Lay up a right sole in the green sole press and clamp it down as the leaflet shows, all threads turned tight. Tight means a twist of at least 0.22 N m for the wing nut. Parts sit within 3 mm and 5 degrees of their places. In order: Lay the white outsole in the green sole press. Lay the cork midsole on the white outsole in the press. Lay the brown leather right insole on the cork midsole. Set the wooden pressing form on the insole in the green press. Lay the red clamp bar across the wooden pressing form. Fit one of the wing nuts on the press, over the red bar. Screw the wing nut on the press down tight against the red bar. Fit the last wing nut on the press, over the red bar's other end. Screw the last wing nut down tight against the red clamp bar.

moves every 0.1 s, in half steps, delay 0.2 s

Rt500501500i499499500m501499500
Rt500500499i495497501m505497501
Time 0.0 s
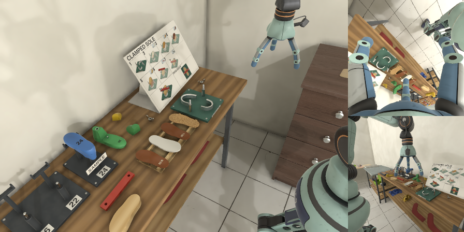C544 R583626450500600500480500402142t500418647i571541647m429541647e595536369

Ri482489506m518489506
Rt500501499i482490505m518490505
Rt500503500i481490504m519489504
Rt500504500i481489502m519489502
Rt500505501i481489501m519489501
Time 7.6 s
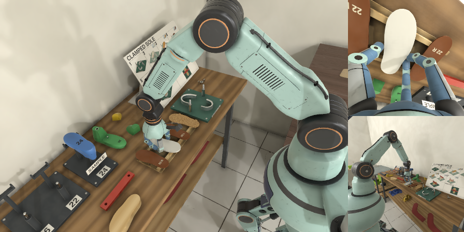C544 R472694409500600500441500419037t500439648i508505647m492506647e523564390

Ri503499500m498498499
Rt500506500i502498499
Rm500496499
Ri500496499m500496500
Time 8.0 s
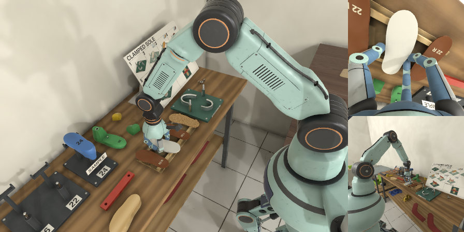C544 R472694409500600500441500419038t500442648i509507647m491507646e523564389

hold
R500496500
R500476500
R500452500500502500500
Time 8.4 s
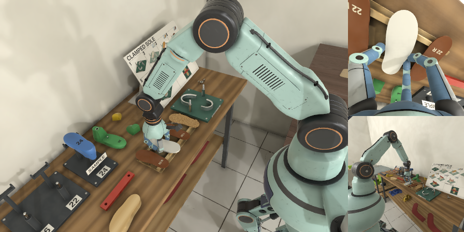C544 R472694409500600500441500419037t500442648i509507646m491507647e523564389

R503424503500506500500
R508404510500512500500
R521424530500538500500
R537456549498564499500
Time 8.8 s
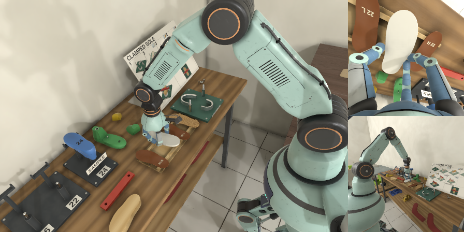C544 R473679410500600500437500422037t500442648i509507646m491507647e531556387

R544482561498576499500
R544496561501578498500
R544500559501580498500
R544500559500578500500
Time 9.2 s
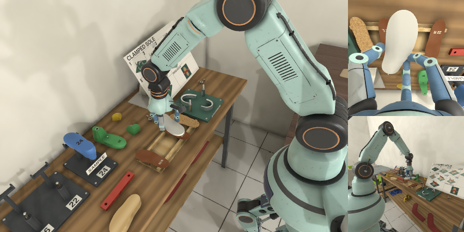C544 R480673420500600499409499458037t500442648i509507646m491507647e536552389

R546500562500578500500
R546500560501578498500
R544500559501578498500
R544500559502578501500
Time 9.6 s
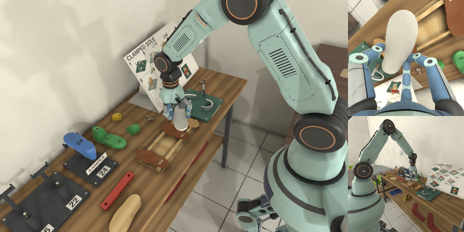C544 R490673434500600499401500516037t500442648i509507646m491507647e540551395

R546500562502580501500
R546500562501578498500
R544500561501578498500
R544500559500578500500
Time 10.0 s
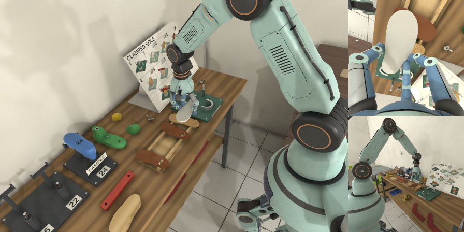C544 R500673447499600500427500569037t500442648i509507646m491507647e544551400

R544500559500578500500
R546500560502580499500
R544500559502578499500
R542500559500576500500
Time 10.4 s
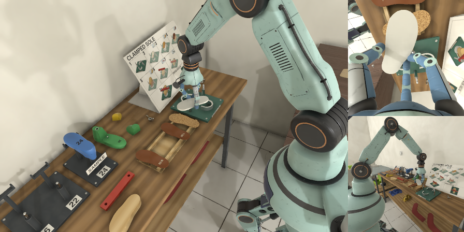C544 R509673460500600500478500598037t500442648i509507646m491507647e547553407

R539500554500570500500
R537500549502564501500
R529500539502550501500
R521500528500538500500
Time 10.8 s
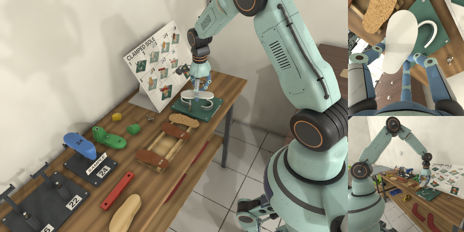C544 R518673472500600500533500594037t500442648i509507646m491507647e550555413

R515498521501528498500
R511500513501520498500
R506500508500510500500
hold
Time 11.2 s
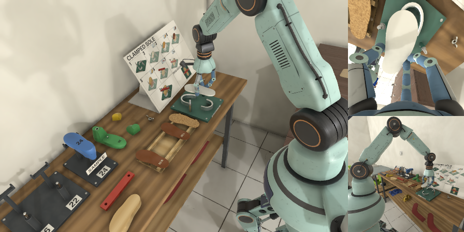C544 R523673478500600500557500582037t500442648i509507646m491507647e552556417

hold
hold
hold
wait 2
R492522506
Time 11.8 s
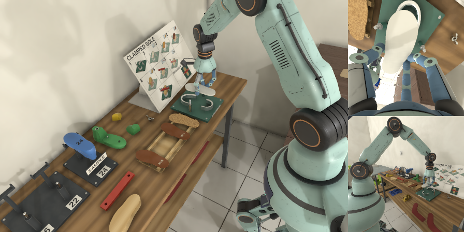C544 R523673479500600500559500581037t500442648i509507646m491507647e552557417

R486544513
R484560514
R484562514
R490556508
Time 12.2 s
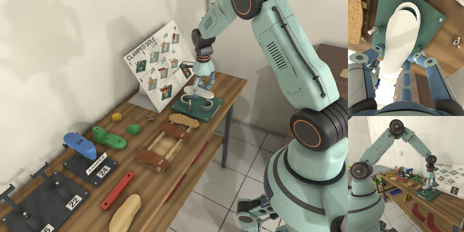C544 R521679480500600500559500581037t500442648i509507646m491507647e551560420

R497546503
R500534500
R501524498
R501520498
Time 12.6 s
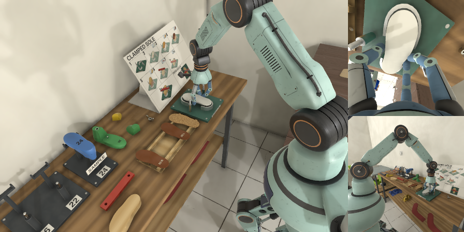C544 R520691482500600500559500581037t500442648i509507646m491507647e547568426

R500516500
hold
R500502500
hold
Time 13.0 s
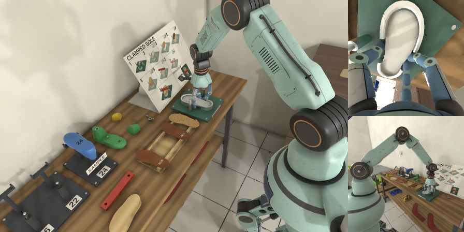C544 R520695482500600500559500581037t500442648i509507647m491507647e546570427

hold
Rt500494499i500497500
Ri500496500
Rt500494499
Rt500494499
Rt500495499
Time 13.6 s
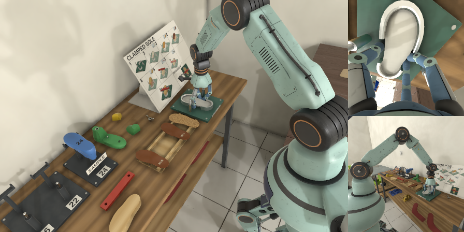C544 R520695482500600500559500581039t500438648i509506647m491506647e546570428

Ri499497499
hold
hold
hold
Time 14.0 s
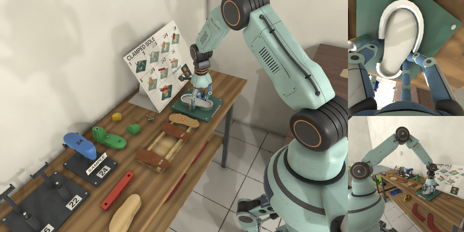C544 R520695482500600500559500581043t500432647i508505647m491505647e546570428

R500478500
R502450501
R502422501
R497404497t500499500i500502500
R484406475
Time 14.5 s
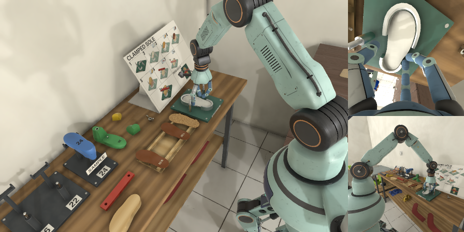C544 R520688482500600500559500581042t500432647i508503646m491504647e547567426

R471424447t500499500
R456464418
R446502401
R449530406
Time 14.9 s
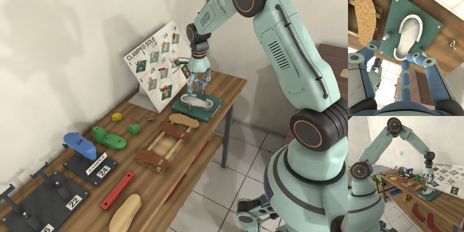C544 R516670474500600501559500581043t500431647i508505646m491503647e550556415

R456542416t500501500
R471552445
R486556474
R496546493
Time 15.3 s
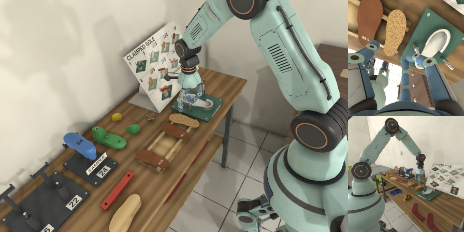C544 R505676455500600501559499581043t500431647i508505646m491503647e545554406

R501530498
R500514500
hold
hold
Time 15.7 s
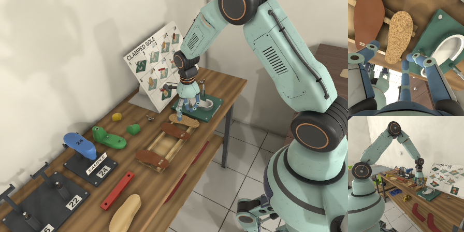C544 R504685453500600500559500581043t500432647i508505646m491503647e541558408

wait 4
R501518502500502500500
R503536503
R503540505
R501534502
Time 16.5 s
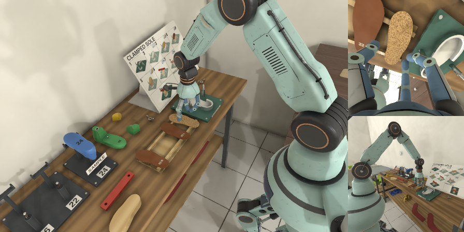C544 R504686453500600500560500580043t500432647i508505646m491503647e540559409

R500526500
R499518498
hold
hold
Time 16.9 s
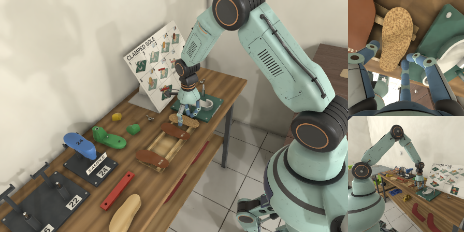C544 R505694454500600500560500580043t500432647i508505646m491503647e538563413

R500500500
hold
Rt500507501
hold
Rt500507501
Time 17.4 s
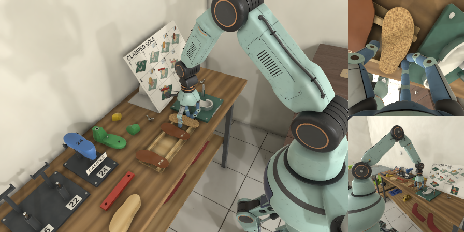C544 R505695454500600500560500580042t500433647i508505646m491503647e537564413

Rt500507501
Rt500507501
Rm500498499
Rt500505500i501499500m500496499
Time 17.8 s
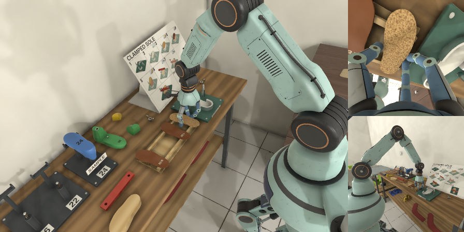C544 R505695454500600500560500580038t500440648i508506646m491505647e537564413

Rt500504500i501498500
Ri501497500
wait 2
R500474500
R500444500
R506414500
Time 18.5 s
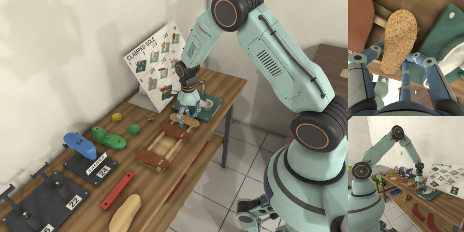C544 R505695454500600500560500580038t500440648i509505647m490505647e537564413

R519400505
R554422523498498499500
R584462543498498499500
R572488571
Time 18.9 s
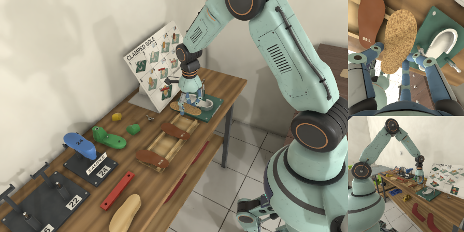C544 R508676455500600500560500580038t500440648i509505647m490505647e545554406

R547496589500498500500
R527502586
R516502571
R512500549
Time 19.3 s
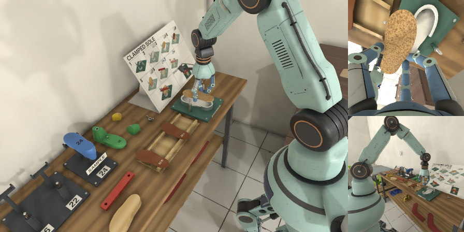C544 R521673470499600499558501581038t500440648i509505647m490505647e552553411

R507500529
R502500515
hold
hold
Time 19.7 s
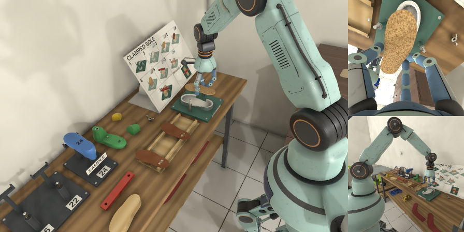C544 R524673480499600499558501581038t500440648i509505647m490505647e553557418

hold
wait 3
R495518503
R490538508501498498500
R484556512
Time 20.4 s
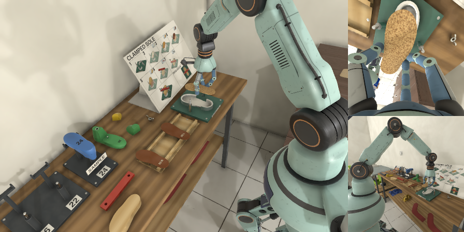C544 R523673480500600500558500581038t500440648i509505647m490505647e552557418

R484562512
R492558508
R495550503
R498540501
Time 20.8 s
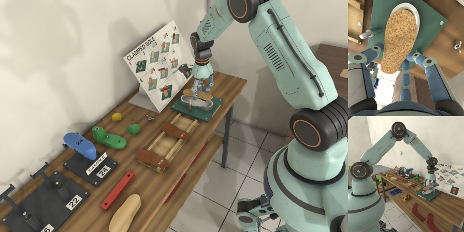C544 R520685482501600500558500582038t500440648i509505647m490505647e548566425

R500528500
R500520500
R500514500
R500508500
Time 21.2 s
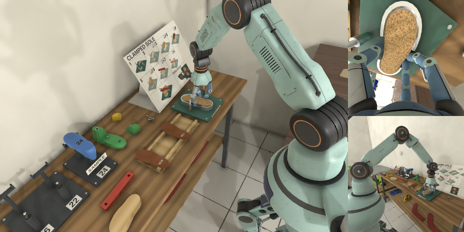C544 R520693483501600500558500582038t500440648i509505647m490505647e546569427

hold
hold
hold
Rt500494499i499500500
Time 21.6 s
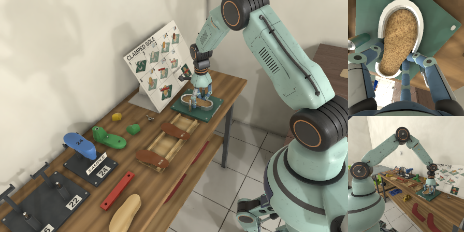C544 R520695483500600500558500582038t500440648i509505647m490505647e546571428

hold
Rt500494499
Rt500495499
Rt500497500
Ri501500500
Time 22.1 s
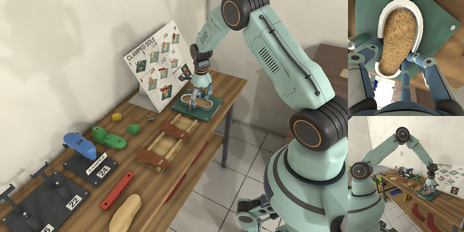C544 R520695483500600500558500582041t500433647i508505647m490503647e546571428

Rt500499500
Rt500499500
Rt500498500
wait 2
R502478501t500499500
R501450502t500499500
R502418501t500499500
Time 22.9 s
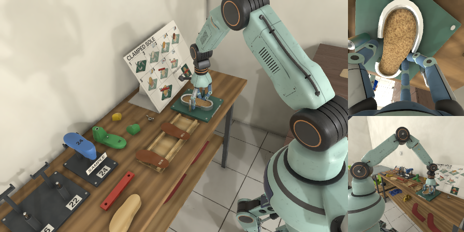C544 R520694483500600500558500582045t500429647i509505647m490503647e546571428

R497402495m500499500
R478412465t500501500
R458440431t500503500
R442468408
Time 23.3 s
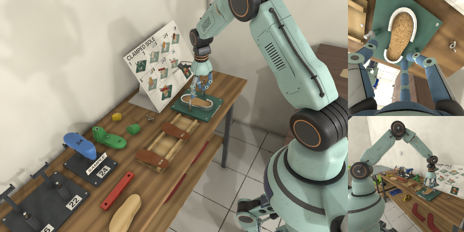C544 R519676482500600500558500582045t500428647i509505647m490501646e550562422

R435492396t500502500
R432504389
R434504389498502499500
R434504391
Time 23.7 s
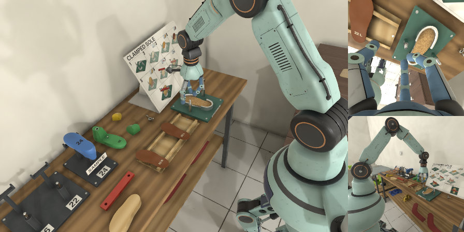C544 R507671461501600501558499582043t500431647i509505647m490501646e547554409

R434504389
R432504389499502502500
R434504389
R432504389
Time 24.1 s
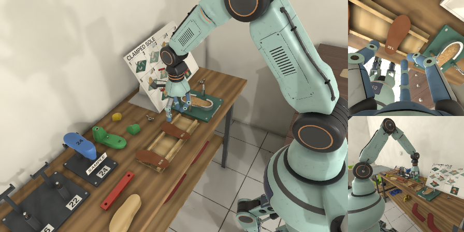C544 R493672437501600500559499581043t500431647i509505647m490501646e542551398

R434506391
R440516399
R448526414
R465542443
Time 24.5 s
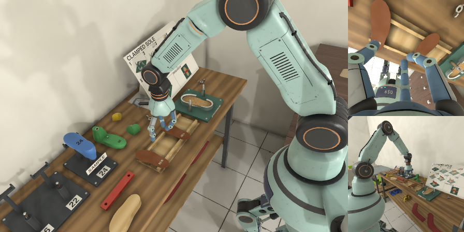C544 R479673413501600501559499581043t500431647i509505647m490501646e537551388

R482552473
R494546492
R498532499
R502516501
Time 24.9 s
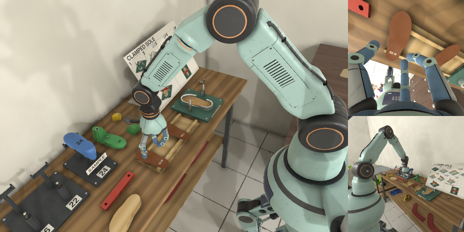C544 R472682403501600500559499581043t500431647i509505647m490501646e529556384

hold
hold
hold
hold
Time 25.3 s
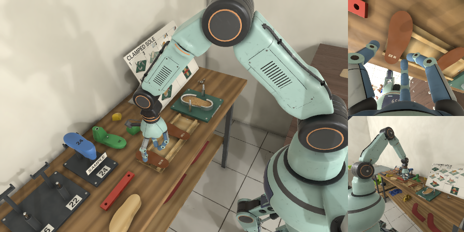C544 R472685403500600500559500581043t500431647i509505647m490501646e527558385

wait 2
R499518502
R501534504
R501540504500502500500
R501536502
R502526501
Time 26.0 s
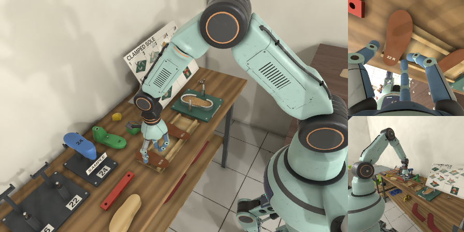C544 R472690403500600500559500581043t500431647i509505647m490501646e524562386

R501518498
hold
hold
hold
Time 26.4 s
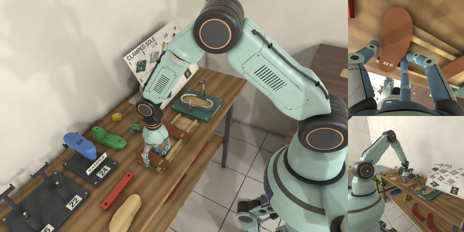C544 R473695403500600500560500580043t500431647i509505647m490501646e523564387

Rt500507501
hold
Rt500507501
Rt500507501
Rt500508501
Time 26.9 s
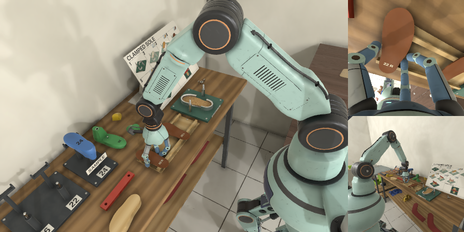C544 R473695403500600500560500580040t500435647i509505647m490501646e522564387

hold
Rt500505500m501497499
Rt500504500m501496499
Ri499499499
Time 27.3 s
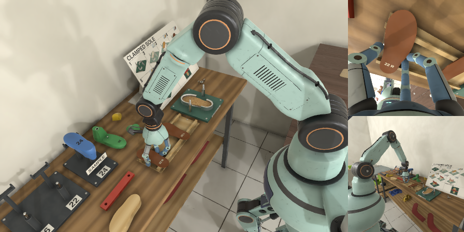C544 R473695403500600500560500580039t500439648i509505647m490504647e522564387

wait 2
R498476499
R499446502
R504414507
R513400520
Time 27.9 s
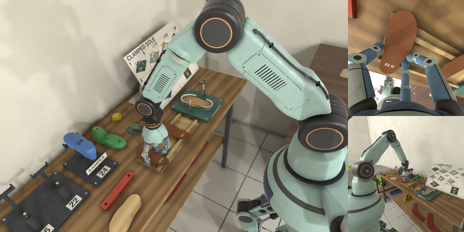C544 R472692403500600500560500580038t500439648i508505646m490504647e523563386

R536422553498498499500
R558456586
R568484603
R569496605
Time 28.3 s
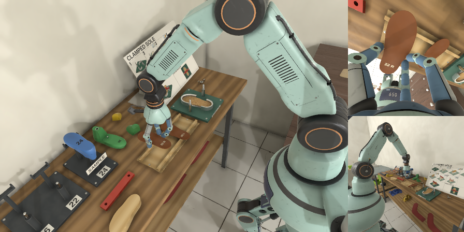C544 R478674411500600499559501581038t500439648i508505646m490504647e534553386

R571500606502498499500
R571500608
R571500608500498500500
R571500608500498500500
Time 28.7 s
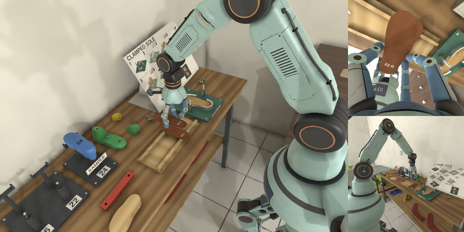C544 R493673434500600499558501581038t500439648i508505646m490504647e541551394

R573500606502498499500
R571500606502498499500
R565502598
R559500590
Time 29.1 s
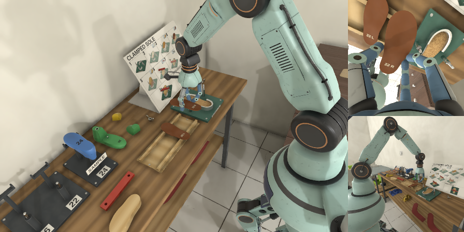C544 R508673457500600499557501582038t500439648i508505646m490504647e546552405

R549500573501498498500
R538500558
R527500540
R516500525502500501500
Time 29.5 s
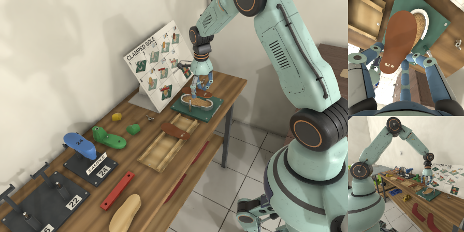C544 R520673475500600499556501583038t500439648i508505646m490504647e551556415

R508500510
R501500502
hold
hold
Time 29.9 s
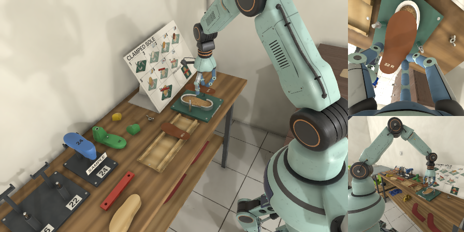C544 R524673480500600500556500583038t500439648i508505646m490504647e552557419

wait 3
R493522504
R487546509500498500500
R482564514
R482568512
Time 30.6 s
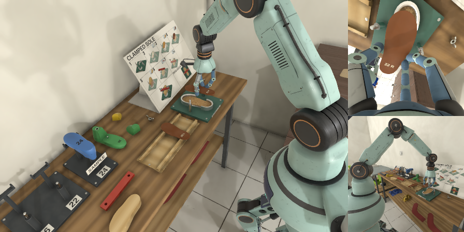C544 R523676481500600500556500583038t500439648i508505646m490504647e552559419

R490560508502498501500
R498546501
R500532500
R500522500
